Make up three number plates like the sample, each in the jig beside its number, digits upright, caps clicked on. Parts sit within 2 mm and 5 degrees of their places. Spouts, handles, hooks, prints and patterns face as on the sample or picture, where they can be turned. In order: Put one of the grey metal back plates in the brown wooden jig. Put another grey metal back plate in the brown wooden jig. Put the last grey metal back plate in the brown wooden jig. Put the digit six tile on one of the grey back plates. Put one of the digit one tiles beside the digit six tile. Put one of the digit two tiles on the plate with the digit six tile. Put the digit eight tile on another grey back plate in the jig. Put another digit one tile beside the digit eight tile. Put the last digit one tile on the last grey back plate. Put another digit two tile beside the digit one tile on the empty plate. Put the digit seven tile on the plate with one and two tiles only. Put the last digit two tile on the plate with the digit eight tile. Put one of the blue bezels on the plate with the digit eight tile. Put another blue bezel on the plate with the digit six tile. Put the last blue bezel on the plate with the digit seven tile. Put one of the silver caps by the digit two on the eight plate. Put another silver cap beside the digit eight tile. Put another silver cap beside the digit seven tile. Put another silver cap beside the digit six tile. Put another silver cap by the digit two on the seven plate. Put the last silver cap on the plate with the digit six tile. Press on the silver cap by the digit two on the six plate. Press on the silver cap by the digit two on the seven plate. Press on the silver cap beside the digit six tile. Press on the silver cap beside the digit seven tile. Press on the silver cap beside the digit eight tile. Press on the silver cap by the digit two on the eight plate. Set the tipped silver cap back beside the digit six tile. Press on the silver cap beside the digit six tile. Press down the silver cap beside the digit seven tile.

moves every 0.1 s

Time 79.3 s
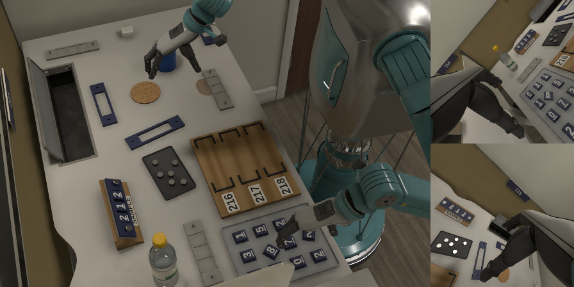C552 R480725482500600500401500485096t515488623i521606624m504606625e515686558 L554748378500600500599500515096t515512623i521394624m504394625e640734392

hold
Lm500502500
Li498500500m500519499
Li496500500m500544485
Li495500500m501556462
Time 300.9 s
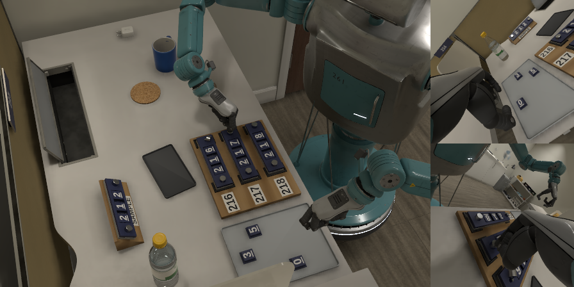C552 R515794492513598488573482435000t521544580i517547624m506544575e496732579 L568768396500600500595500532022t516479607i516427608m507456574e662738402

R497507500
R495509500i500501500
R494512500
R492513500
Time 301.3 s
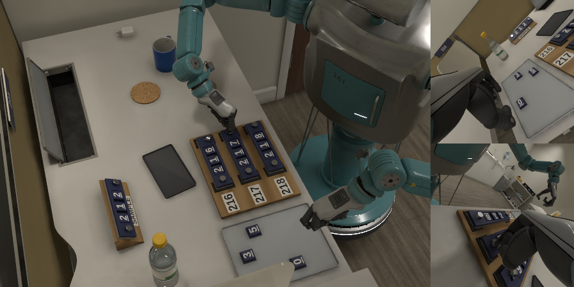C552 R515794492515598488573481435000t521544580i518547624m506544575e496733579 L568768396500600500595500532022t516479607i516427608m507456574e662738402

R491515500
R491517500
R492519501
R492520502
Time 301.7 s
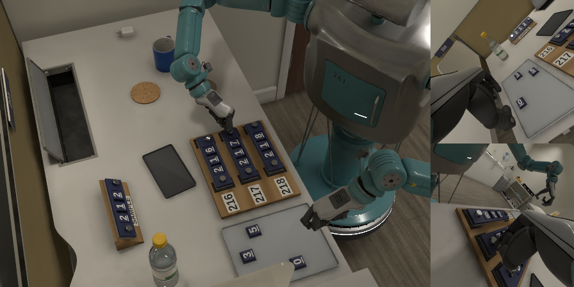C552 R513795492515598487573480435000t521544580i518547624m506544575e496733578 L569768396500600500595501532022t516479607i516427608m507456574e662738402

R494520502
R495518502i499501500
R499513501
R503508501i499501500
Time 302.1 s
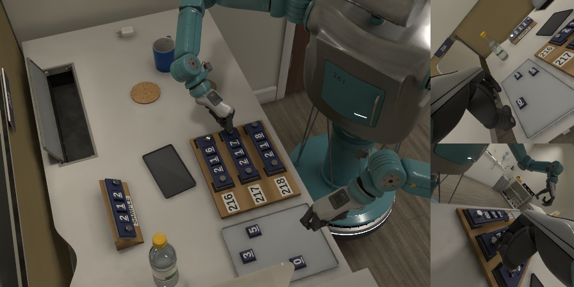C552 R514795492514598487573481435000t521544580i517546624m506544575e496733579 L568769396500600500595500532022t516479607i516427608m507456574e662739402

R505503501
R507498502
R506495502501499501500
R503493500i499502501
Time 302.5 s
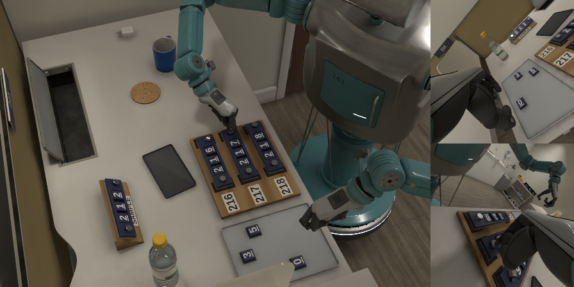C552 R516793492513598488574483435000t521544580i518546624m506544575e496733580 L568768396500600500595500532022t516479607i516427608m507456574e661739402

R505491501500496500500i500501500
R510490503500491500500i500502501
R520493506500483500500
R530497509500476500500e496498484
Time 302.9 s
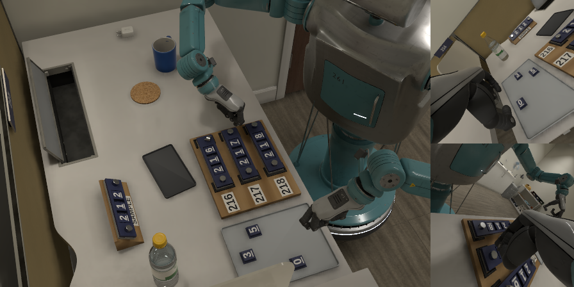C552 R522790494515598491584483449000t521544580i517548625m506544575e495732578 L568768396500600500595500532022t516479607i516427608m507456574e662738402

R534499509500473500500e495498480
R531501509500475500500e495498479
R522505507501482500500
R513507504501489499500
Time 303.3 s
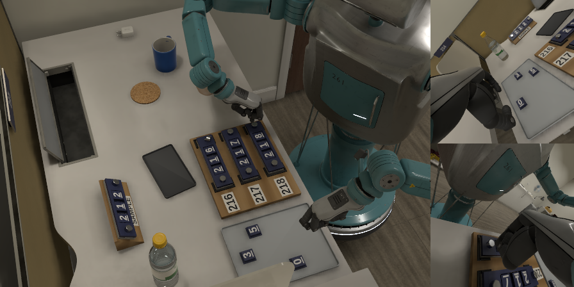C552 R533791498517599496596483478000t521544580i518548625m506544575e493731570 L568769396500600500595500532022t516479607i516427608m507456574e661739402

R507505502500495499500
hold
R500501500
R499501500500500500500
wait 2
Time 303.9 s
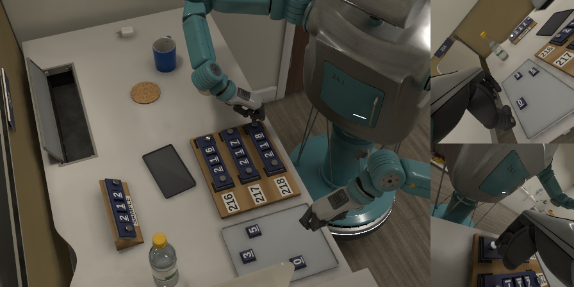C552 R534792498517598496597482481000t521544580i518548625m506544575e493732569 L568768396500600500595500532022t516479607i516427608m507456574e661739402

R499503499
R499506499
R499507500500500501500
R498506500
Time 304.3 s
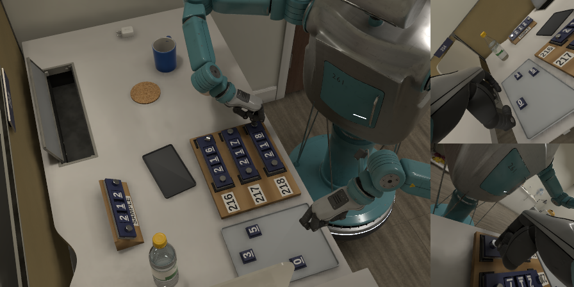C552 R534794498517598496597483481000t521544580i518548625m506544575e493733568 L568768396500600500595500532022t516479607i516427608m507456574e661739402

R497506499
R495509497
R494512497
R493514497i499499500
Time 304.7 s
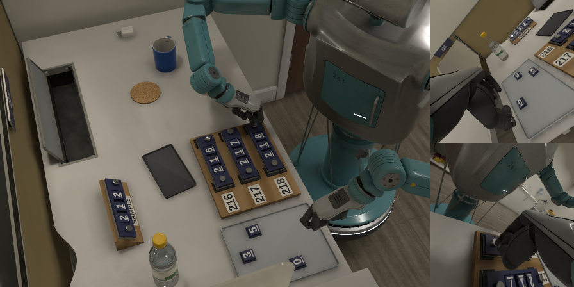C552 R533794498518598497597482481000t521544580i518549625m506544575e493733568 L568768396500600500595500532022t516479607i516427608m507456574e662739402

R493516496500500501500
R493518495
R492519494
R491520494
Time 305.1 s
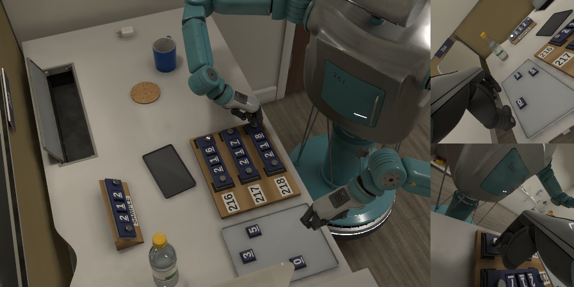C552 R533794498519598498596481482000t521544580i517550625m506544575e493734567 L569768397500600500595501532022t516479607i516427608m507456574e661739402

R498502498500500500500
Ri500497499
Ri500497499
R500502501
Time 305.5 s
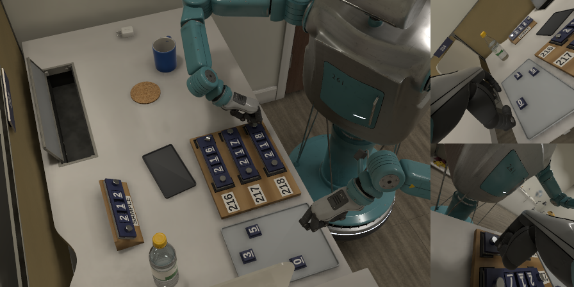C552 R533794497520598498596480482000t521544580i517547624m506544575e493734567 L568768396500600500595500532022t516479607i516427608m507456574e661739402

L500501500
hold
R500500501i499500500
R500498501
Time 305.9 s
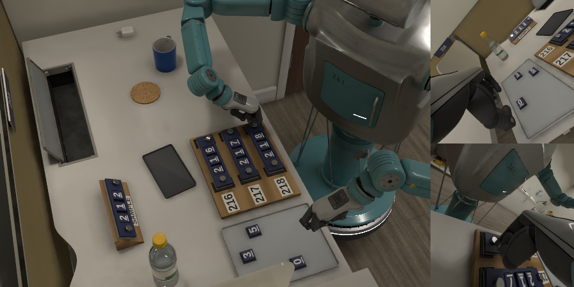C552 R533794497519598498596480482000t521544580i517546624m506544575e493734567 L568769396500600500595500532022t516479607i516427608m507456574e662739402

R500496500
R501494498i500501500
R502493494
R506494485
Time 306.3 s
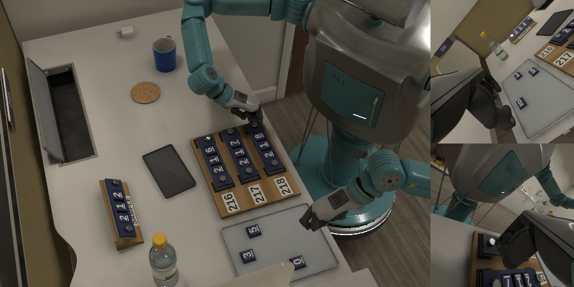C552 R533792496519598498596481482000t521544580i518546624m506544575e493733566 L568769396500600500595500532022t516479607i516427608m507456574e662739402

R511494471e498495471
R516493459500501501500i500502501
R521492450
R522494447499501501500
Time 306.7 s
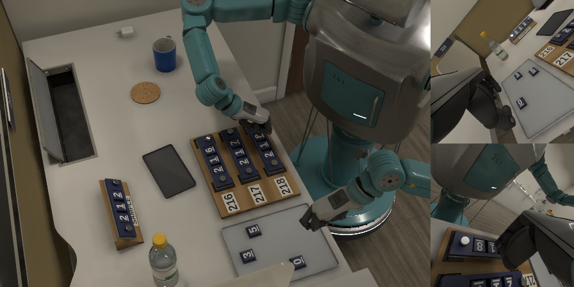C552 R539789480518598498597482481000t521544580i518546624m506544575e493732550 L568769396500600500595500532022t516479607i516427608m507456574e662739402

R521499449499501501500i499502501e509498449
R517505459
R510511476499500501500
R504512490i500501500
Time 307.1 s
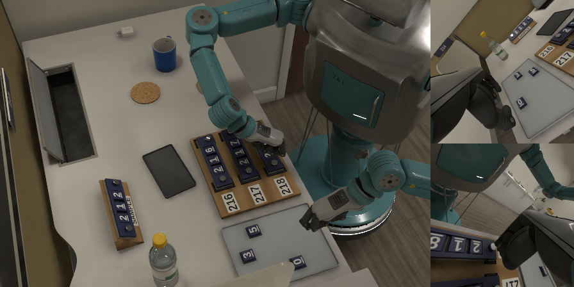C552 R546791463517598497597483481000t521544580i517547624m506544575e496733532 L568769396500600500595500532022t516479607i516427608m507456574e662739402

R500508498
hold
Ri500502501
Ri500502501
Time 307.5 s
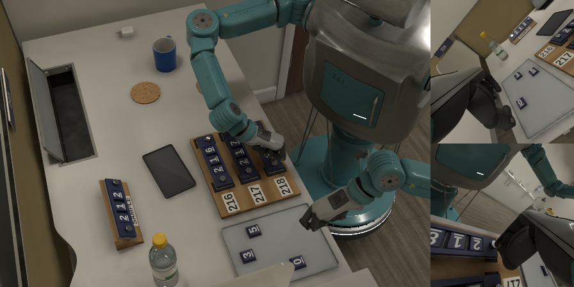C552 R546793462517599497597483481000t521544580i518546624m506544575e497734532 L568769396500600500595500532022t516479607i516427608m507456574e662739402

R501501500
R502502500
R502504500
R500505500
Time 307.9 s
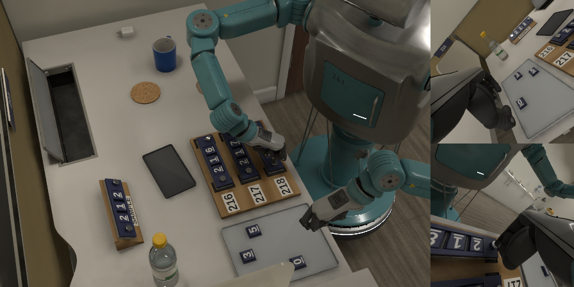C552 R547793462517599497597483481000t521544580i518547624m506544575e497734532 L568769396500600500595500532022t516479607i516427608m507456574e662739402

R498506500
R497507499
R495510498i499500500
R494512497i499500500
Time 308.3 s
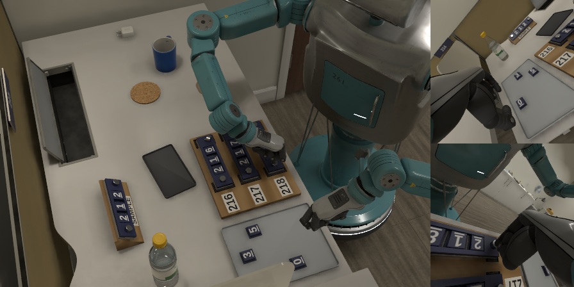C552 R547794462517598497597482481000t521544580i518548625m506544575e497736531 L568768396500600500595500532022t516479607i516427608m507456574e662739402

R493515496
R492516496
R493518498
R493520498
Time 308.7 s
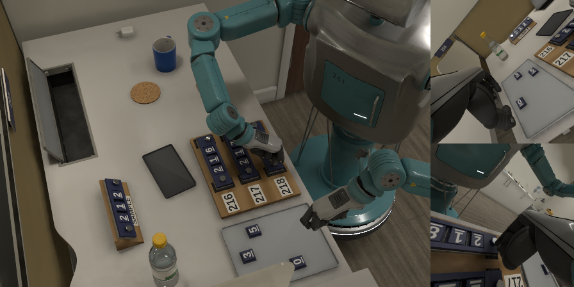C552 R545794461519598497596481481000t521544580i517549625m506544575e497737531 L568768397500600500595500532022t516479607i516427608m507456574e662739402

R493521497500501502500
R494520497
R496517498
R499512500e500498500
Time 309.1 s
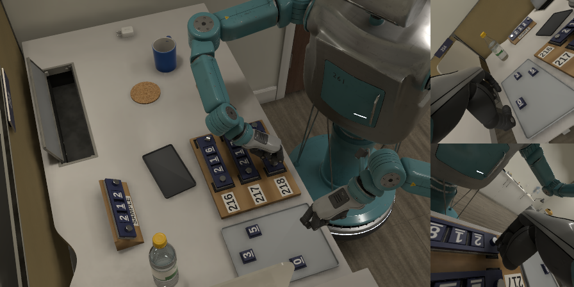C552 R545794461519598497596481481000t521544580i517550625m506544575e497737531 L568769397500600500595500532022t516479607i516427608m507456574e662739402

R502507502i500498499
R505502503i500497499
R505498504
R503495504
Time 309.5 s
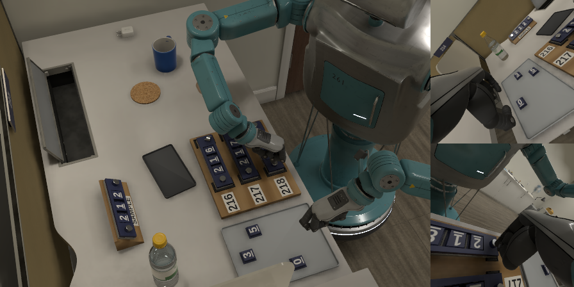C552 R547794462517598497597483481000t521544580i517547624m506544575e497735531 L568769396500600500595500532022t516479607i516427608m507456574e662739402

R499492504500501500500i499500500 L500499500
R492490507500504500500i500501500
R482486515500507500500
R471480525500512500500e490486543
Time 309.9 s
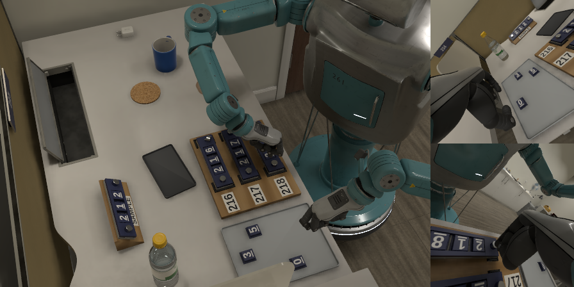C552 R545790465517598496596483477000t521544580i518546624m506544575e495732538 L568769396500600500595500532022t516479607i516427608m507456574e662739402

R465476532500516500500e491484555
R463475534500517500500i500502501e495487558
R467479530500515500500e499491551
R476485521500510500500
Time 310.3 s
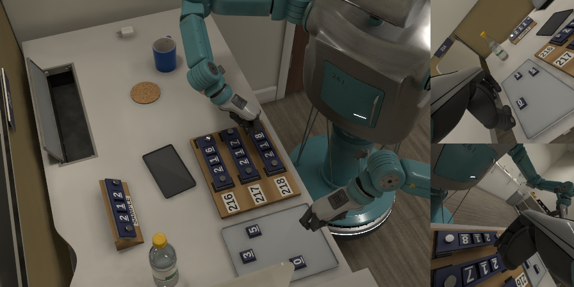C552 R528779479515598491587483454000t521544580i518546624m506544575e493727561 L568769396500600500595500532022t516479607i516427608m507456574e661739402

R486491513501506500500i499502501
R493496505
R498499501
hold
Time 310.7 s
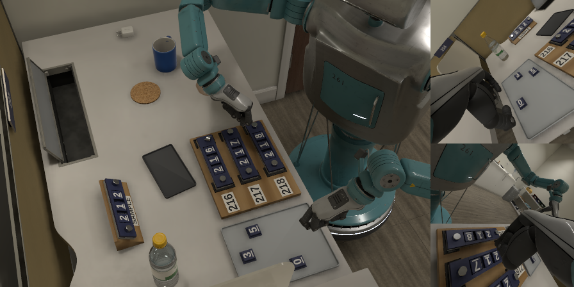C552 R524777482514599491584483449000t521544580i517547624m506544575e493726566 L568768396500600500595500532022t516479607i516427608m507456574e661739402

hold
Rt500500501i500503501
Rt499500511i498514503
Rt497487535i497530505
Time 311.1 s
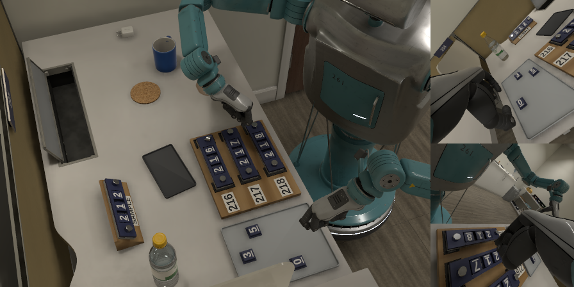C552 R525777482514599491584483449000t520544586i517552626m506544575e493726566 L568769396500600500595500532022t516479607i516427608m507456574e661739402

Rt495460543i498549501
Rt495448531i499548497
Rt497457511i500532495
Rt499476499i500515496
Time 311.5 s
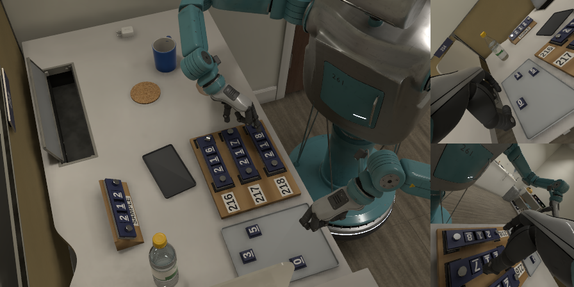C552 R525777482514599491584483449064t515495625i515603625m506544575e493726566 L568769396500600500595500532022t516479607i516427608m507456574e661739402

Rt500490498
hold
hold
R498501501499504502500t500505501i500496501
R496502501499509505500t500510501i500490502
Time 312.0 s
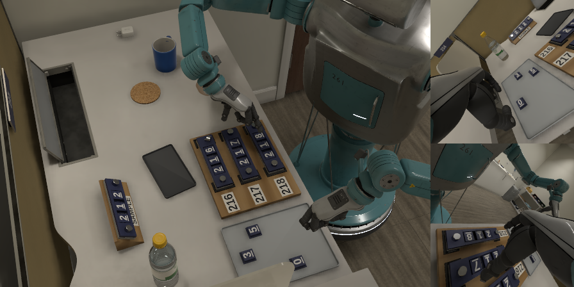C552 R524777482513599491583484447070t515489623i515605624m506544575e493726567 L568769396500600500595500532022t516479607i516427608m507456574e661739402

R493502502500515509500t500512501i500489502
R491503501500520512500t500513500i500487500
R490504501499523514500t500512500i500488500
R490504502498524514500t500512500i500490500
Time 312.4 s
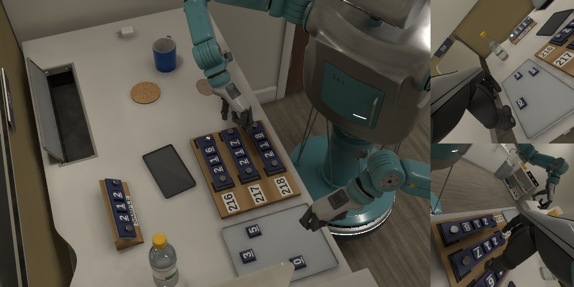C552 R520779483494599489568496427047t515505624i515589625m506544575e495723574 L568769396500600500595500532022t516479607i516427608m507456574e661739402

R490503502498524514500t500514500i500489500e504490509
R490504501499524515500t500512500i500488500
R489504500499524515500t500510500i500489500
R488505500499524515500t500498500i500499500
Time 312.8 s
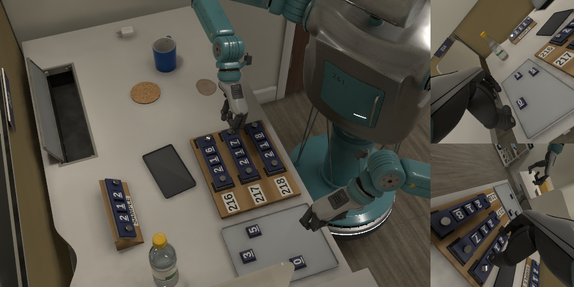C552 R515780484470595494538506408026t515519625i515576626m506544575e495720575 L568769396500600500595500532022t516479607i516427608m507456574e662739402

R488504500499524515500t500503499i501495499m500500499
R489504499498525515500t500499500i500497500m500500499
R488504499498525515500t500504500i500495500m500499500
R488504499498524514500t500504500m500500501e498497460
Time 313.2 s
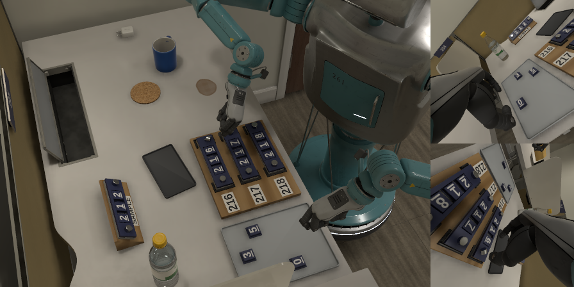C552 R509782484450586507502509400024t515519624i515572625m506543574e494720565 L568769396500600500595500532022t516479607i516427608m507456574e661739402

R488505499498524514500t500502500
R488506499499524515500t500507499i500493499m500501498
R489510499499522514500t499500500i500499500m500501500
R491513499499519512500t500505499i500495499m500500499
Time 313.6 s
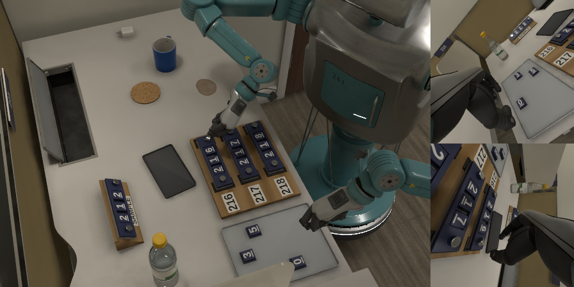C552 R503784485438575524467503406016t515525624i515567625m506544573e494721546 L568769396500600500595500532022t516479607i516427608m507456574e661739402

R494516500500513508500t500499500i500503500m500500501
R497516501500506504500
R499511501t500498501
hold
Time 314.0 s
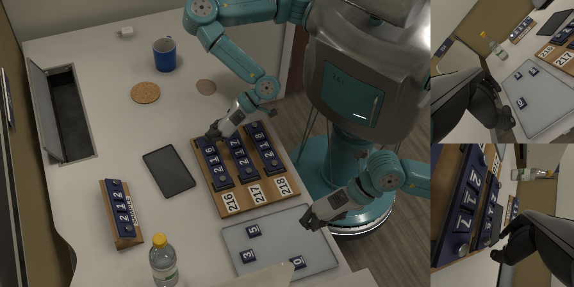C552 R502790485436570532455500411018t515524624i515570625m506544574e495726538 L568769396500600500595500532022t516479607i516427608m507456574e661739402

hold
hold
R499502500e501497498
R499504499
R500508499500500499500
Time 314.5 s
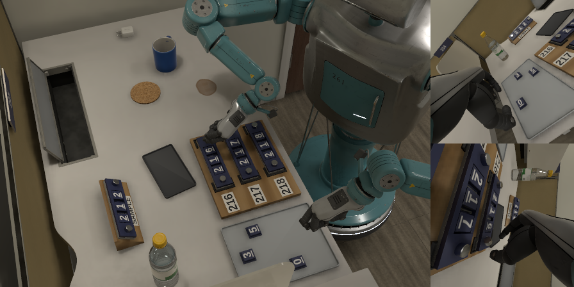C552 R501791485436570532455500410019t515523625i515570625m506544574e495726538 L568769396500600500595500532022t516479607i516427608m507456574e661739402

R500511499
R500512500
R500511500
R500508500
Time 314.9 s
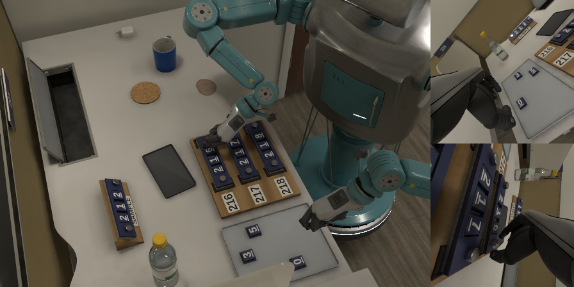C552 R501796485437571532456500410019t515523625i515570625m506544574e495729537 L568769396500600500595500532022t516479607i516427608m507456574e661739402

R500505500
R500503500
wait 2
Rt500501500i500499501
Ri500497501
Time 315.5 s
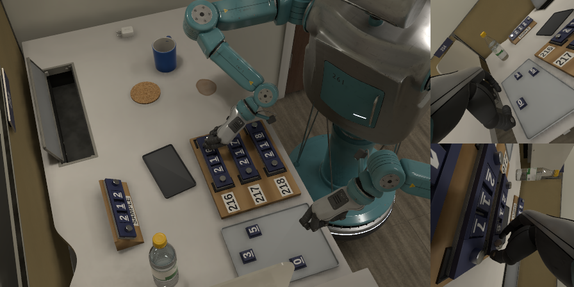C552 R501797485437571531456500410019t515523625i515570625m506544574e495730537 L568769396500600500595500532022t516479607i516427608m507456574e661739402

Ri500496500
R500500500i500493500
Ri500493500
Ri500494500
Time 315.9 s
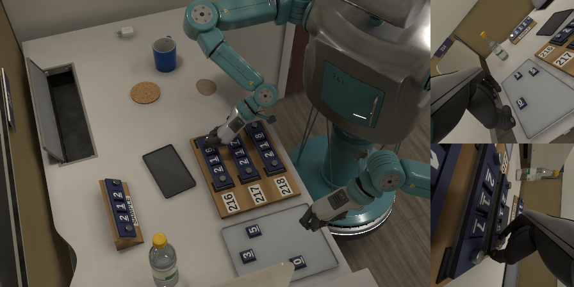C552 R501797485437571531456500410016t515524625i515566626m506544574e495730537 L568769396500600500595500532022t516479607i516427608m507456574e661739402

Ri501493500
Ri501493500
Ri501493500
Ri501492499
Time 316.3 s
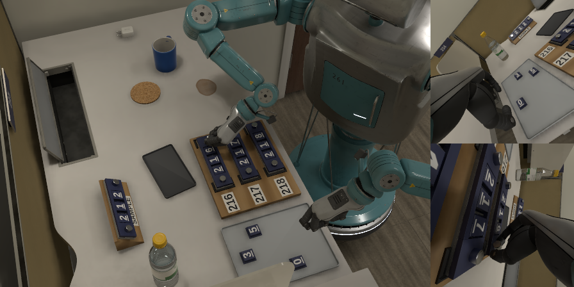C552 R501797485437571531456500410012t515524625i516559626m506544574e495730537 L568769396500600500595500532022t516479607i516427608m507456574e661739402

Rt500504499
Rt501511498i502490496m500500498
Rt501514497i502488495m500500497
Rt500508498i501493497m500500497
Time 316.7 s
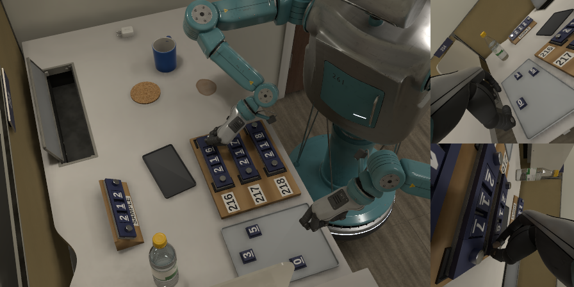C552 R501797485437571531456500410007t515527624i517554625m506544572e495730537 L568769396500600500595500532022t516479607i516427608m507456574e661739402

Rm500500497
Rt501507499m500500497
Rm500500497
Rm500500497
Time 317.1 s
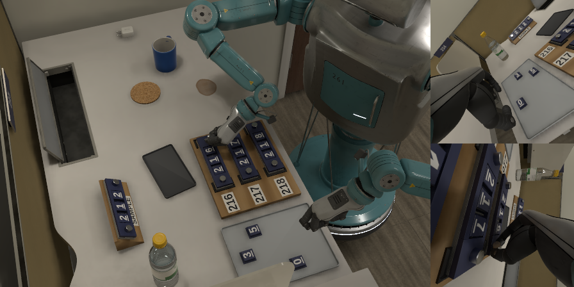C552 R502797485437571531456500410008t515526624i516554625m506544569e495730537 L568769396500600500595500532022t516479607i516427608m507456574e661739402

R500499500
R500493500m500500497
R500486500
R499477501500499498500
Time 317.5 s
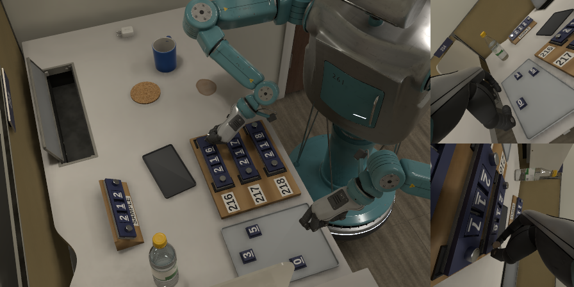C552 R502794485437571531456500410008t515526625i516554625m506544566e495728538 L568769396500600500595500532022t516479607i516427608m507456574e661739402

R498472504501497494500t501508498m500501498e498479520
R496476508501494487500
R494485512501491481500t501509498i501492497
R492492514502489478500t501510498i501490497m500500499
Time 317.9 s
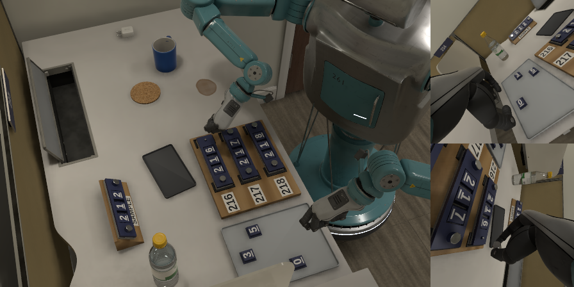C552 R500785488448581528464509407008t515527624i516554625m506545564e493721553 L568769396500600500595500532022t516479607i516427608m507456574e662739402

R492496514502488477500t501508498i501492497
R493498514501489476500t501510498i502490497m500500499
R493499514501489476500t501508498i501492497
R492499513501489477500t501510498i502490497
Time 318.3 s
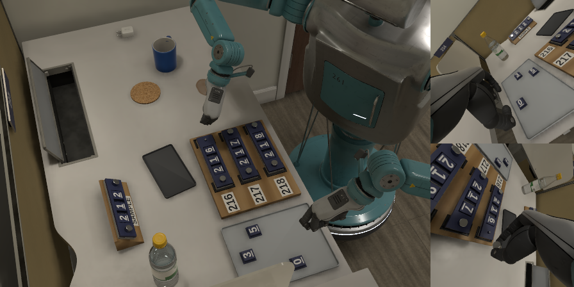C552 R498784494474594523485520403008t515527624i516554626m506545563e495722575 L568769396500600500595500532022t516479607i516427608m507456574e662739402

R492500513502488477500t501511497i502489495
R492500513502488477500t501513497i502487495
R492500513501488477500t502514496i502486494
R493501513501488476500t502516496i503485494
